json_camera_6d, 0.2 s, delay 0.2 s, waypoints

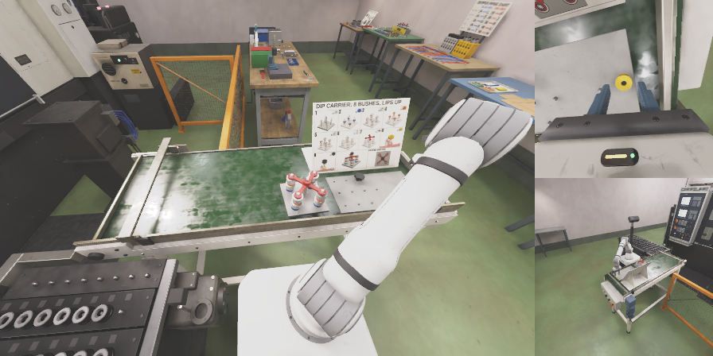R 605 7 735, 0 67 74, 100 1 -1, 46. Base. Head -6 48. Camera 597, 0 -67 -74
{"arm": {"position": [0.605, 0.007, 0.735], "rotation": [0.011, -0.742, 0.670, 1.000, 0.009, -0.007], "gripper": 0.046}, "base": [0.000, 0.000, 0.000], "head": [-0.099, 0.839]}

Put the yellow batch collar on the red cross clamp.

{"arm": {"position": [0.604, 0.019, 0.749], "rotation": [0.010, -0.742, 0.670, 1.000, 0.008, -0.006], "gripper": 0.046}, "base": [0.000, 0.000, 0.000], "head": [-0.099, 0.839]}
